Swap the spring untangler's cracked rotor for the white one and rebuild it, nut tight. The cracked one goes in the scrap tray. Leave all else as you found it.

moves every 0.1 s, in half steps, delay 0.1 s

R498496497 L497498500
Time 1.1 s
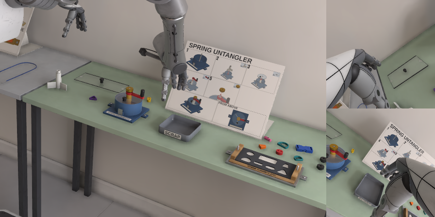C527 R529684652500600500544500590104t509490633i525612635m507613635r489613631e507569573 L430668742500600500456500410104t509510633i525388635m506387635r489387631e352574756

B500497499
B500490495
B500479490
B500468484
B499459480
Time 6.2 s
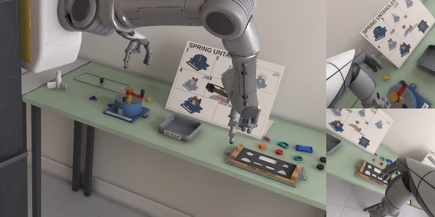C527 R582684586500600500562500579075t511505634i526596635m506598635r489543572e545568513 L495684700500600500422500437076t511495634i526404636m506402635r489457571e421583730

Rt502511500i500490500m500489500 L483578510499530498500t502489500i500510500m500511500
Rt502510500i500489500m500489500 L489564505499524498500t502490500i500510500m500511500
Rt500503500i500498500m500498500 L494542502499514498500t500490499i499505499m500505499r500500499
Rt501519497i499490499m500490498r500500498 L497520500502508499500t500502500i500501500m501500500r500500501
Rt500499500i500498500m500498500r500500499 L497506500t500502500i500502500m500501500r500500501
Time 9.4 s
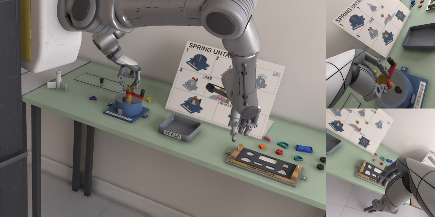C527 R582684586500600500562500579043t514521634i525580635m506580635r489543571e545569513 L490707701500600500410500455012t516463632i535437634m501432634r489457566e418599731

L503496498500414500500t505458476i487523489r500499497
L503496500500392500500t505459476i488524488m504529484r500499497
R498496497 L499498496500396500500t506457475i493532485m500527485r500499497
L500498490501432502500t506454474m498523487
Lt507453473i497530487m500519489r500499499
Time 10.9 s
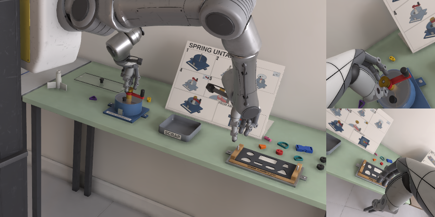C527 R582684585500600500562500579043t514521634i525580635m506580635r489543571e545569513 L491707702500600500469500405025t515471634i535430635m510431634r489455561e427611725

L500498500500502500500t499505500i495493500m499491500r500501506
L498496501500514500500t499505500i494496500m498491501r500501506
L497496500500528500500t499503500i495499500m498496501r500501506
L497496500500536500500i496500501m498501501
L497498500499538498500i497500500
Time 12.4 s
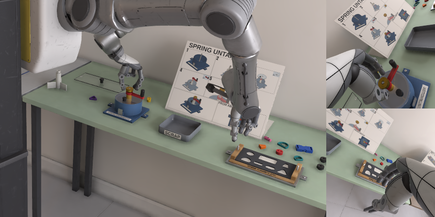C527 R582684585500600500562500579043t514521634i525580635m506580635r489543571e545568513 L492706702500600501409500458036t514475634i526423635m507424635r489457571e418597732

L497496500499522498500
L497498500
hold
hold
L499502498500500500500i500502500m500502500
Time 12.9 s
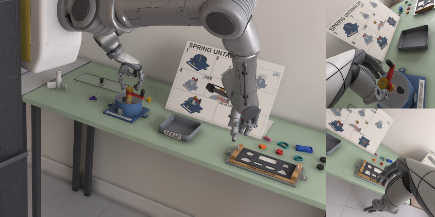C527 R582684585500600500562500579043t514521634i525580635m506580635r489543571e545568513 L492706701500600500405501470036t514475634i526423635m507424635r489457571e417595732

L499504498t500497501i500505500m500505500
L499504498i500505500m500505500
L497504500t501496500i500505500m500505500
Lt501495500i500505500m500505500
Lt500499500i500505500m500505500
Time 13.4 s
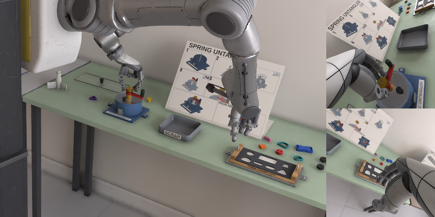C527 R582684585500600500562500579043t514521634i525580635m506580635r489543571e545568513 L492707701500600500405500470027t515472634i526429635m507429635r489457571e417596732

Li500505500m500500499
L494500499t500497499i500501499m500502499
L492500499t502476493i498509497m499511496r500500499
Lt505462485i497517493m499519492r500500497
L493498497t505459482i497521492m499522490
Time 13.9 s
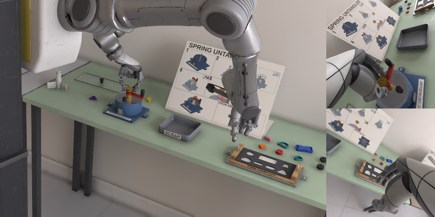C527 R582684585500600500562500579043t514521634i525580635m506580635r489543571e545568513 L492707701500600500404501470021t516468634i526432635m506430636r489457569e417596732

L493498497t504462483r500500497
Lt504462483m499522489r500500497
L493498497498492501500t505458479i495523490m499525487r500500497
L493498497498456501500t506454476i495526489m500527486r500499497e510526493
L496498498500416500500t506453473i495528487m502527485r500499497
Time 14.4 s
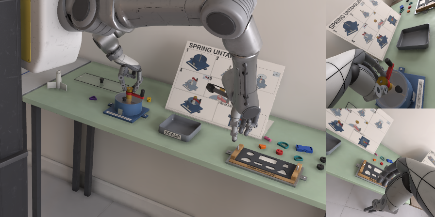C527 R582684585500600500562500579043t514521634i525580635m506580635r489543571e545568513 L491707701500600500409500459018t516466633i528433635m503431635r489456565e417598732

L496498498500394500500t506454474i494527488r500499497
L498498494500394500500t506454474m502526486r500499497
L498498497501432502500t505455475i495531486
L498498494501474502500t505454474i503535485m502524487r500499498
L498498494t505454474r500498499
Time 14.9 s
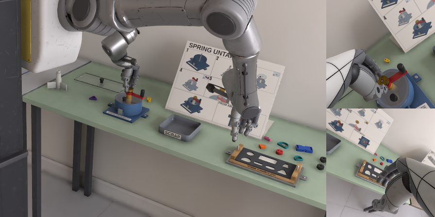C527 R582684586500600500562500579043t514521634i525580635m506580635r489543571e545568513 L491707701500600500455500411019t516466633i524429636m506433635r489455561e423610727

Lt505454474i497533485m499524487
Lt503464483i498525490m498518491
L500498497t500487496i498509498m499507498r500501500
L500498500t500501500i498499500m499500500
L501498502i498499500m501498500
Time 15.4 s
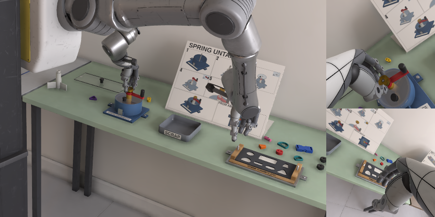C527 R582684585500600500562500579043t514521634i525580635m506580635r489543571e545569513 L491707702500600500455500411021t515468634i525428636m507433635r489454560e423610727

Li499499500
Lt500499500i499499500m500499500
L497498500500498500500t500501499i499496500m500497500
L491498501500490500500t499505499i500494499m500493500r500501503
L484500504500482500500t499507499m500491500r500502506
L479500505499480498500t499505501i501498500m500495501r500502508
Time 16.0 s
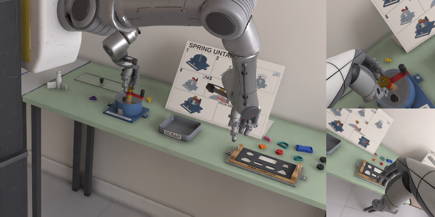C527 R582684585500600500562500579043t514521634i525580635m506580635r489543571e545568513 L490707702500600500459500409032t515473633i524423636m507426635r489455562e423611727

L481500508500480500500t500501501i501501500m500499500r500501506
L494500519500488500500m500501500r500500505
L514500527r500500503
L549498514
L571496486
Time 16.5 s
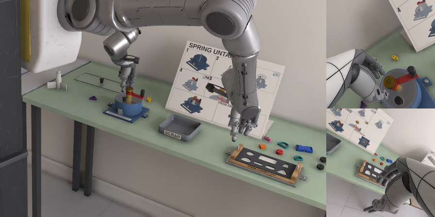C527 R582684585500600500562500579043t514521634i525580635m506580635r489543571e545568513 L490708706499600500469499405040t514479634i525423635m507423635r489456571e424612726

L544496448t502490499
L485498432502498499500t502486499
L427498456t501496500
L405498504
L444502545t500501500m497512498
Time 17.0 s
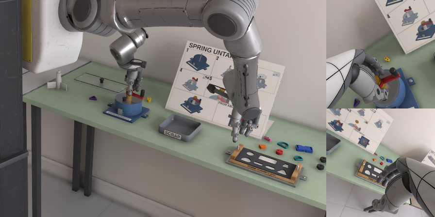C527 R583684585499600500562500579043t514521634i525580635m506580635r489543571e545568513 L491707697501600501469501405043t515474634i527417636m509412637r489457571e425612725

L508502563t500501500i497512499m499508498
L569496541i499506499m500501500
L586498497i500501500
L548496451
L485498432t502487499
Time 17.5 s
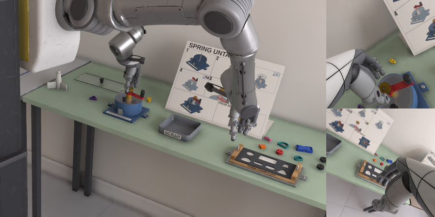C527 R582684585500600500562500579043t514521634i525580635m506580635r489543571e544569512 L498707704500600500469500405041t513481635i525424635m507424635r489457571e430612722

L425498458t501496500
L404496503t500499500
L444500545t500501500m497512497
L508502563i497512499m499509498
L569498541i499507499m500501500
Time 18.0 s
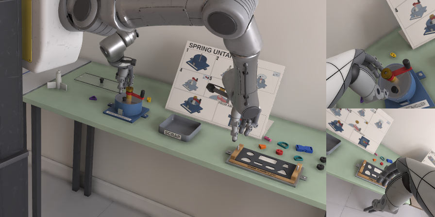C527 R582684586500600500562500579043t514521634i525580635m506580635r489543571e545568513 L486707703501600500469500405036t514475634i526421636m507423635r489457571e424610727

L586498497i500501500
L548496451e544518468
L484498433t502487499
L425498458t501496500
L405496504t500499500
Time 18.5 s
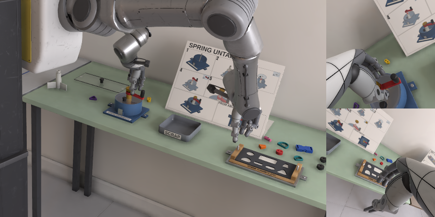C527 R583684585499600500562500579043t514521634i525580635m506580635r489543571e545568513 L495707696500600500469500405038t514475634i526424635m508417637r489457571e429612723

L444500545t500501500m498512497
L508502563i496512499m499508498
L568498540t500501500m500501500
L586498497
L548496451i500499500
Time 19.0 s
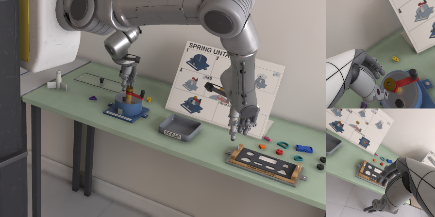C527 R581684586500600500562500579043t514521634i525580635m506580635r489543571e544569513 L493707705500600499469499405045t513486635i525424636m507424635r489457571e429611724

L484498433t502488499
L425498458t501496500
L405496504t500499500
L445500547m497513497e452494529
L508502563t500501500i497513499m499508498
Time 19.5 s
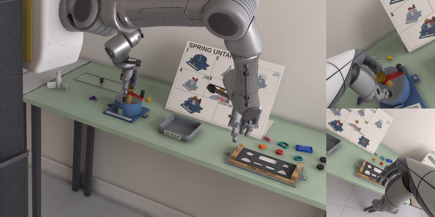C527 R582684586500600500562500579043t514521634i525580635m506580635r489543571e545568513 L486707699501600500469500405041t514474634i527413636m507421636r489457571e424610727

L568498540m500501500
L585498495i500501500
L548496451
L484498433t502488499m500499500
L425498458t501496500
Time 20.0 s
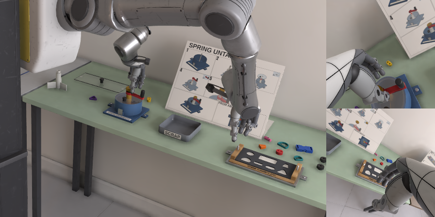C527 R583684585499600500562500579043t514521634i525580635m506580635r489543571e545569513 L498707699499600500470499405037t514477634i525424636m507424635r489457571e431612722

L405496504t500499500
L445500547t500501500m498513498
L508500563i497513498m499509498
L568498540m500502500
L586498497i500501500m500499500
